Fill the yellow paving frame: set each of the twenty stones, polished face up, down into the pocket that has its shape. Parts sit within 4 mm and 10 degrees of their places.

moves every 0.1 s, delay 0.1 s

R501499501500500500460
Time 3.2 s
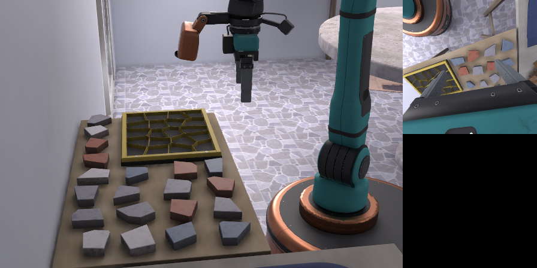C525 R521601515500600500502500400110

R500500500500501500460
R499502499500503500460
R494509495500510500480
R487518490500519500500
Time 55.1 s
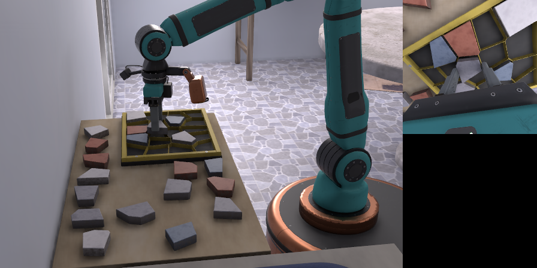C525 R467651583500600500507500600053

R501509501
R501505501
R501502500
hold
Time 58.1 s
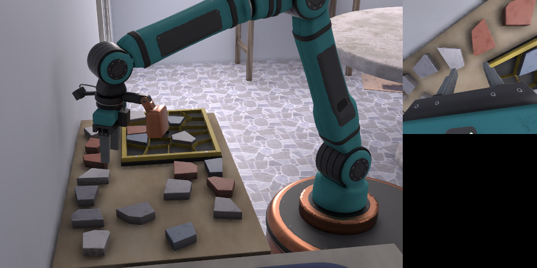C525 R441649532491600502518499598059

R494507490
R498506497
R500506500500500500500
hold
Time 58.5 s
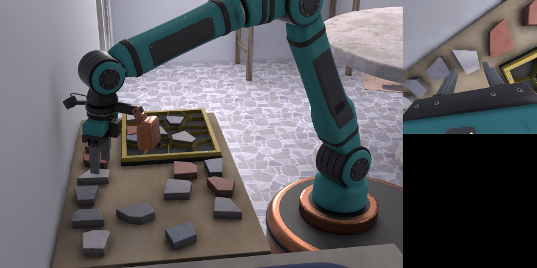C525 R438651526490599502519500598059

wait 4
R501498501
hold
hold
R501503501
R501508501
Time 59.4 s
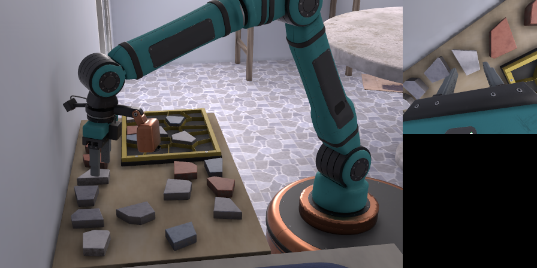C525 R438653526490599502519500598059

R501511501500501500500
R500510501
R501506501
R501503501
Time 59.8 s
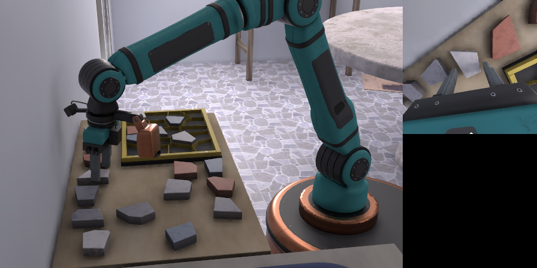C525 R438656526490599502519500598059

hold
hold
R501498501500500500482
hold
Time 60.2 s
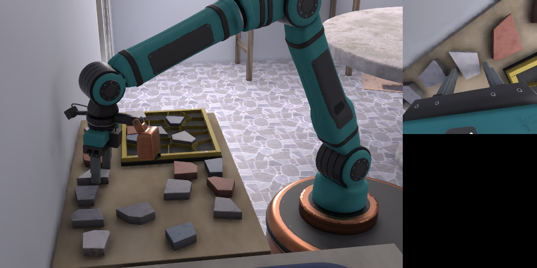C525 R438658526490599502519500598059

hold
hold
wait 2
R501489501
R501480501
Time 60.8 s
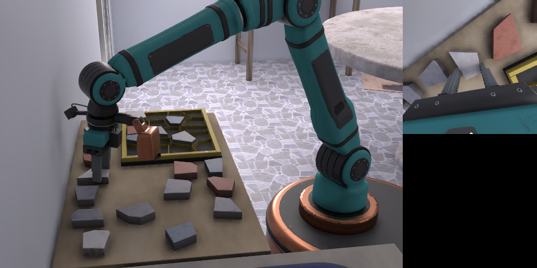C525 R438658526490600502519500598045

R502472502500502501500
R503470504500506501500
R507473510500516501500
R511480518500526500500
